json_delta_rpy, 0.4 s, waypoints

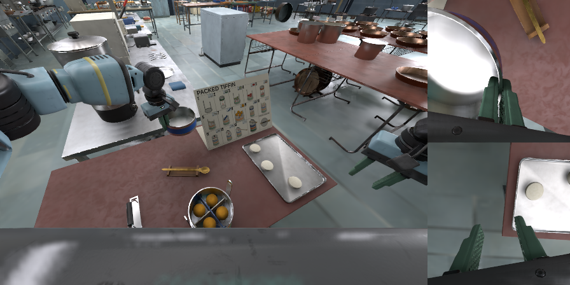R 310 -399 246, 1 0 -100, 74 68 0, 42. L 576 200 184, 0 0 -100, -69 72 0, 4. Base. Head 0 49. Camera 131 0 587, 66 0 -75, 0 -100 0

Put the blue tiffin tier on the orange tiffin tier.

{"right": {"position": {"x": -0.1, "y": 0.0, "z": -0.3}}, "left": {"position": {"x": -3.1, "y": -1.7, "z": 108.2}, "rotation": {"roll": -0.2, "pitch": -0.1, "yaw": -4.4}, "grip": 0.00}, "head": {"pan": 0.0, "tilt": -0.1}}
